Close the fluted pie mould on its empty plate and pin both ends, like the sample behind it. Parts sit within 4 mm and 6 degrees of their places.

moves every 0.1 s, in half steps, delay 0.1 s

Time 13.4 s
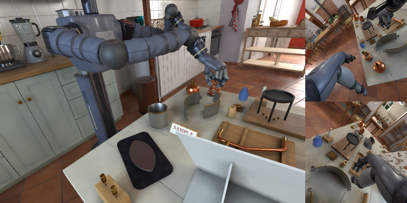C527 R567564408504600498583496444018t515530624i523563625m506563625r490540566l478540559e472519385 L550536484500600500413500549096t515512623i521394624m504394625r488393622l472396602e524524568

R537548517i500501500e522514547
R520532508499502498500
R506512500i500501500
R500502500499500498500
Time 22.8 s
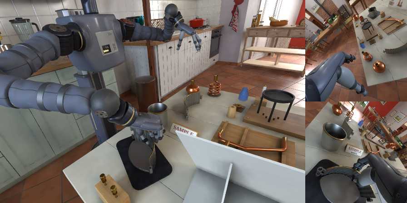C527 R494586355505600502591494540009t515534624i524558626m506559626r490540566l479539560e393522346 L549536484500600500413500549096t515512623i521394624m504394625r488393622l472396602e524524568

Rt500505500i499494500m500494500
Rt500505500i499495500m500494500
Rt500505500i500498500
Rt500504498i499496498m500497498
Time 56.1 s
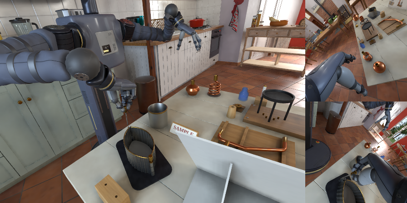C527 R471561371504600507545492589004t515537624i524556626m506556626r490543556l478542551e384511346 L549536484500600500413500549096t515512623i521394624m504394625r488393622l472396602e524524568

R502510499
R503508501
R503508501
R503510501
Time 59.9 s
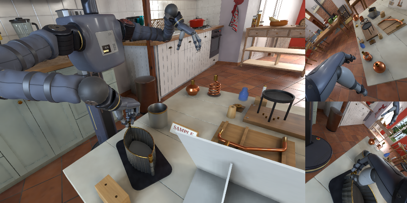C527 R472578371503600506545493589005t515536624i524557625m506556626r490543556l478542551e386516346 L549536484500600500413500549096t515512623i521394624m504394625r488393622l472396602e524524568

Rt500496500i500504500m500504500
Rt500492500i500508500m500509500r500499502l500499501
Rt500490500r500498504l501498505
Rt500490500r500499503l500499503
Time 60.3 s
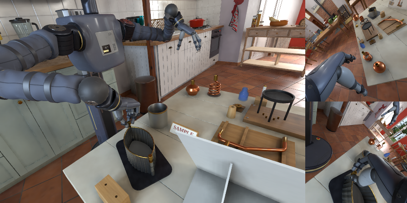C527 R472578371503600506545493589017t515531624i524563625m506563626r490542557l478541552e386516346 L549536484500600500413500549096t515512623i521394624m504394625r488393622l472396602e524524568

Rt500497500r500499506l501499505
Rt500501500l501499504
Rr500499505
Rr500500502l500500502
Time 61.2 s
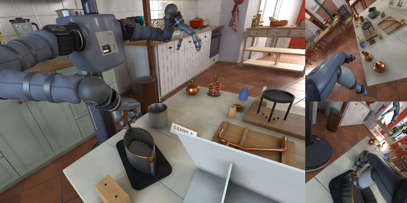C527 R472576371503600506545493589028t515525624i524568625m506569626r490540566l479539559e386516346 L550536484500600500413500549096t515512623i521394624m504394625r488393622l472396602e524524568

R494426513
R487416523i500504500
R482416534
R480424541
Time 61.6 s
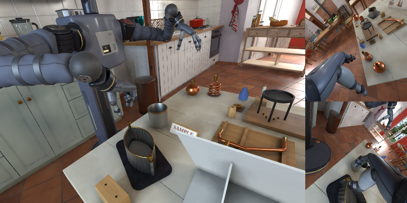C527 R470559376504600506545493589046t515516624i524578625m507578626r490540566l479539559e382511347 L549536484500600500413500549096t515512623i521394624m504394625r488393622l472396602e524524568

R481436538
R484452529
R491474516
R497492505
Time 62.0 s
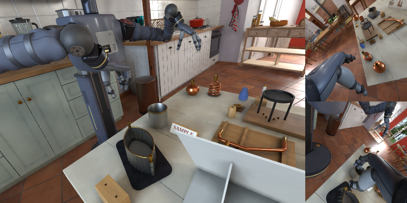C527 R466548382503600506545493589046t515516624i524578625m507578626r490540566l479539559e379509347 L549536484500600500413500549096t515512623i521394624m504394625r488393622l472396602e524524568

hold
hold
hold
hold
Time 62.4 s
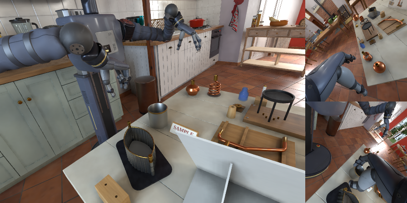C527 R467548382503600506545493589046t515516624i524578625m507578626r490540566l479539559e380509347 L549536484500600500413500549096t515512623i521394624m504394625r488393622l472396602e524524568

hold
hold
hold
hold
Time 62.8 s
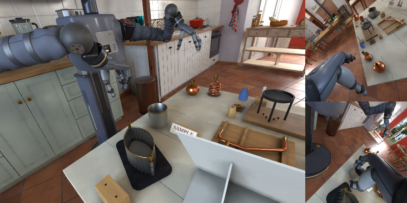C527 R467548382503600506545493589046t515516624i524578625m507578626r490540566l479539559e380509347 L549536484500600500413500549096t515512623i521394624m504394625r488393622l472396602e524524568

hold
hold
hold
hold
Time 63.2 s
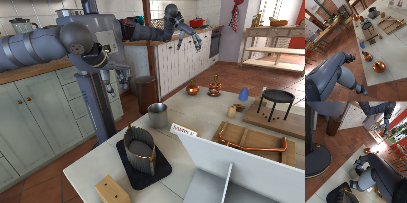C527 R467548382503600506545493589046t515516624i524578625m507578626r490540566l479539559e380509347 L549536484500600500413500549096t515512623i521394624m504394625r488393622l472396602e524524568

done
